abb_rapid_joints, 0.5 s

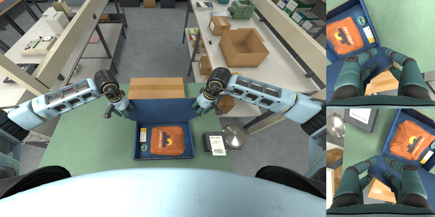R joints 60 53 -77 113 -111 86 126, 416 -194 266, -1 1 -100, -39 92 1, 12, tips 18 -14 131, 19 14 131, -19 15 131, -19 -19 132. L joints 51 53 -68 116 -115 90 129, 403 195 266, -1 0 -100, 33 94 -1, 13, tips 19 15 131, 19 -14 132, -19 -15 131, -19 19 132. Torso joints 920. Base. Head 0 60. Camera 120 0 803, 50 0 -87, 0 -100 0
T_ROB_R: MoveAbsJ [59.6,53.4,-77.4,113.2,-110.7,85.5,125.6], vmax, fine, tool0;
T_ROB_R: g_MoveTo 12.4;
T_ROB_R: Set_thumb [18.5,-14.4,130.8];
T_ROB_R: Set_index [18.6,14.2,131.0];
T_ROB_R: Set_middle [-18.6,15.3,130.8];
T_ROB_R: Set_ring [-18.6,-18.5,131.9];
T_ROB_L: MoveAbsJ [50.6,53.4,-68.0,116.1,-114.5,90.2,129.1], vmax, fine, tool0;
T_ROB_L: g_MoveTo 13.0;
T_ROB_L: Set_thumb [18.6,15.1,131.2];
T_ROB_L: Set_index [18.6,-14.1,131.5];
T_ROB_L: Set_middle [-18.6,-15.5,131.2];
T_ROB_L: Set_ring [-18.6,19.2,132.2];
Set_torso [919.9];
Set_base [0.0,0.0,0.0];
Set_head [0.0,60.1];

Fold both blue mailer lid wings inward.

T_ROB_R: MoveAbsJ [58.1,54.3,-76.6,115.2,-114.0,83.8,135.8], vmax, fine, tool0;
T_ROB_R: g_MoveTo 30.1;
T_ROB_R: Set_thumb [18.5,-23.4,131.0];
T_ROB_R: Set_index [18.6,23.1,131.2];
T_ROB_R: Set_middle [-18.6,28.3,131.0];
T_ROB_R: Set_ring [-18.6,-22.8,129.2];
T_ROB_L: MoveAbsJ [49.1,53.7,-67.5,117.9,-118.1,89.0,139.4], vmax, fine, tool0;
T_ROB_L: g_MoveTo 29.8;
T_ROB_L: Set_thumb [18.6,23.4,131.2];
T_ROB_L: Set_index [18.6,-22.9,131.5];
T_ROB_L: Set_middle [-18.6,-29.0,130.2];
T_ROB_L: Set_ring [-18.6,22.0,128.8];
Set_head [-0.1,60.1];
